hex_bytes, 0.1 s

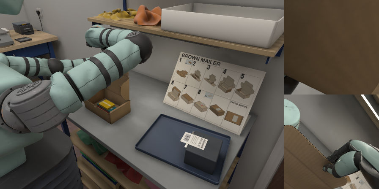R -117 364 887, 9 99 10, 66 -13 74, 0, tips 14 32 104, 19 41 105, 4 42 105. L -154 564 921, -10 96 -27, -76 10 64, 81, tips 13 9 104, 18 -86 105, 4 -88 105. Base. Camera 1415, 0 52 85, 100 1 0

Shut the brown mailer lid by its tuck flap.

7FC7C08027217FB7FEFE4800800800800800800800800800800800800800800800000800800800800800800800800800800800800
